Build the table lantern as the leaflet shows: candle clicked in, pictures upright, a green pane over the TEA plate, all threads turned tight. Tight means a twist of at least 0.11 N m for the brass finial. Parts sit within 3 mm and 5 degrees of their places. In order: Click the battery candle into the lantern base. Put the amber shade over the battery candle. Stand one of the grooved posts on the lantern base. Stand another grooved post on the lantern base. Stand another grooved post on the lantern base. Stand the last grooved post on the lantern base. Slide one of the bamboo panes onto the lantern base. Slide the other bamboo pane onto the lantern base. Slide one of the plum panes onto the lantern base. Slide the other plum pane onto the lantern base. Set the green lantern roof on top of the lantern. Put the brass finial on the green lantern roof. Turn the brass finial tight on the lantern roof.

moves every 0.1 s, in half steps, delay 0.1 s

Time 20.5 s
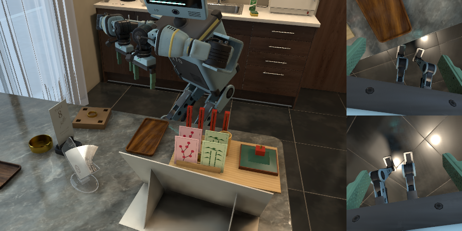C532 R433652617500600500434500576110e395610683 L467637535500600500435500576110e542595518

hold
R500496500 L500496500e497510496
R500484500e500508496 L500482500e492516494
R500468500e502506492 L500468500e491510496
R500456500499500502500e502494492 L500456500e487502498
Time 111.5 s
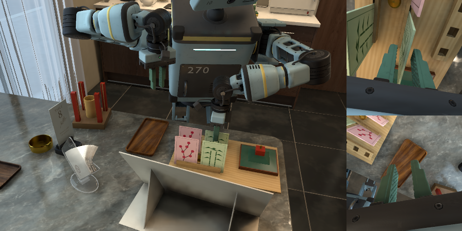C532 R486606466499600500415499448022e415563496 L542663473500600500525500597022e616586471

L501500498498500499478
hold
L500498500500500500500
hold
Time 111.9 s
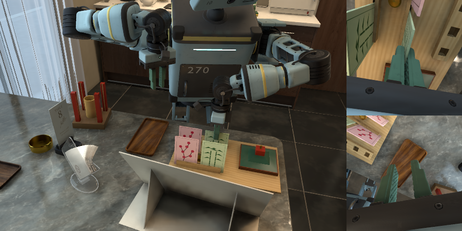C532 R486606466499600500415499448022e415563496 L542663473500600500525500597002e616586471

L500496500
L500482500
L500460500
L498434499
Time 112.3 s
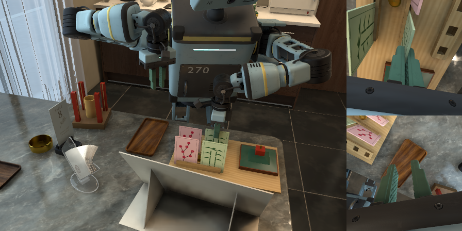C532 R486606466499600500415499448022e415563496 L542659473500600500525500597002e617584471

R503502499 L498414499
R512512497500494500500 L500404500e510442511
R527524495500488500500 L502400501500498500500
R546540491500480500500 L509400500500494500500
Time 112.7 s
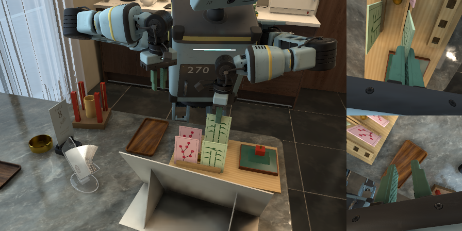C532 R489609466499600500417499444022e417563494 L542638473500600499525501597002e619572473

R562554485500472500500 L521408501500486500500
R575564482501466498500 L553430501502464501500e552456529
R584570482501462498500 L584454500502442501500
R588574482500462500500e577520439 L600464499500432500500
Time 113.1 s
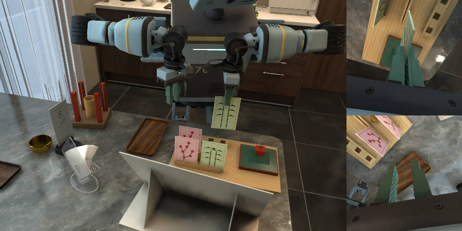C532 R504623462500600501433500425022e429567481 L553623473499600500499500600002e630563479

R587574479500462500500e582524444 L602464500500432500500
R585574480499460497500e579532449 L599464501501432498500
R582572481499462497500 L598464502501432498500
R577566483498466499500 L598464502500432500500
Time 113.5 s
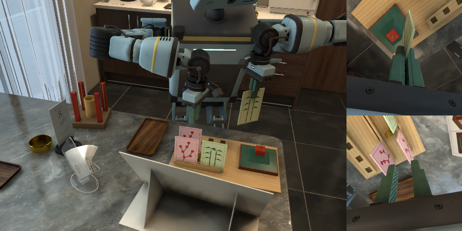C532 R523639458500600501458500409022e447574470 L575615472500600499449501586002e650560492

R567558485500470500500 L598466500500434500500
R550542488501478498500 L589468500500440500500e559502563
R531526490499486497500 L575472500500448500500e546500557
R513512495498494499500 L555478500501460498500e531500541
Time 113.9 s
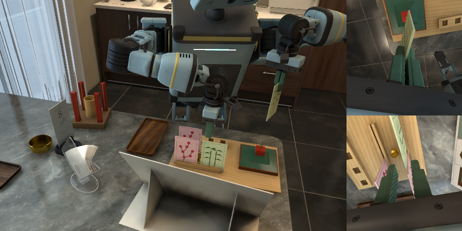C532 R534648455500600501474501403022e459580465 L594608472499600499416500554002e664561506

L538486500501474498500
L518494500500488500500
hold
R500500500
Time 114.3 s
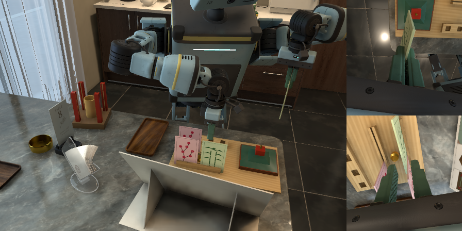C532 R535649455500600500475500403022e459580465 L599606472500600499410500544002e667562510

hold
R503502499
R514512498500498500500
R527526495
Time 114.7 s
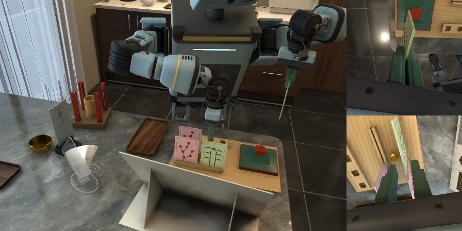C532 R536650455500600500475500403022e461581465 L599606473500600499410500544002e667562510

R524544496
R514556498e518526495
R506552501e508522497
R503538499e505518498
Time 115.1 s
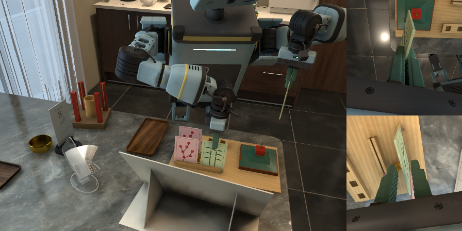C532 R540661455500600500475500403022e465586464 L599606472500600499410500544002e667562510

R500520500
hold
hold
R500500500
R500500500501498498478
